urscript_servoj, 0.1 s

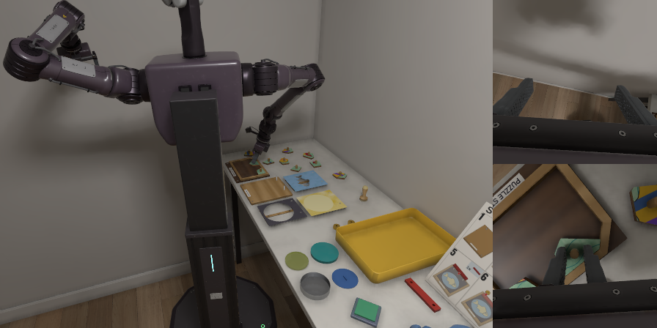R joints 77 49 -124 89 -28 3 -121, 466 -213 851, 12 33 -94, 94 -35 0, 22. L joints 56 136 -24 125 -72 29 -48, 335 482 1378, 54 15 -83, 37 -92 8, 110. Torso joints 875. Base. Camera -1051 -100 1668, 87 -4 -48, -7 -100 -4
servoj([1.3416, 0.8498, -2.1636, 1.5454, -0.4893, 0.0494, -2.1133]) # right
rq_move(203) # right
servoj([0.9843, 2.3708, -0.4201, 2.1896, -1.2567, 0.4991, -0.8359]) # left
rq_move(0) # left
set_torso([0.875])
set_base([0.000, 0.000, 0.0000])

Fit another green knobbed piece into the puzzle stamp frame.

servoj([1.3933, 0.9040, -2.1576, 1.6161, -0.5341, 0.0396, -2.1033]) # right
servoj([0.9865, 2.3721, -0.4205, 2.1909, -1.2571, 0.5000, -0.8361]) # left
